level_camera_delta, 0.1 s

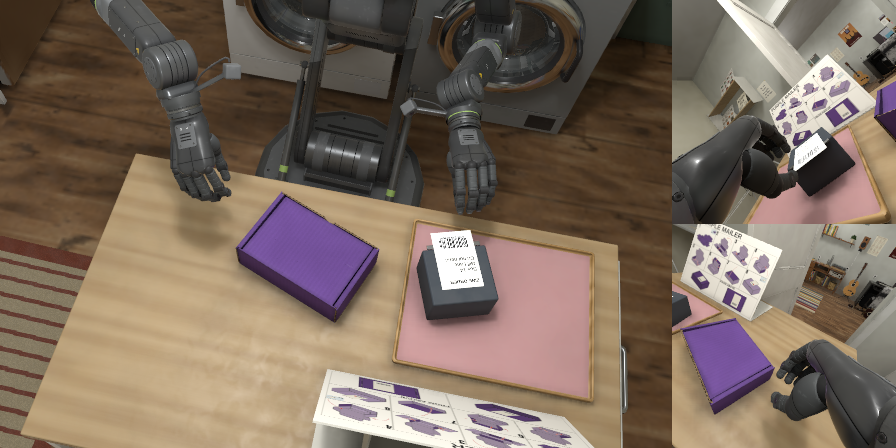R -149 1017 638, 35 93 -8, -1 -9 -100, 20, tips 15 30 124, 21 64 125, 4 64 125, -13 65 122, -27 67 109. L 283 1053 629, 7 70 -71, 2 72 70, 26, tips 15 -26 125, 21 -67 125, 4 -68 125, -12 -68 121, -27 -70 109. Base. Camera 1988, 4 87 48, 100 -5 0

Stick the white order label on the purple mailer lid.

R500500500500500500501t500499500i500500500m500500500r500500500l500500500 L494509497485488498499t500500499i500500500l500500500 B500500500
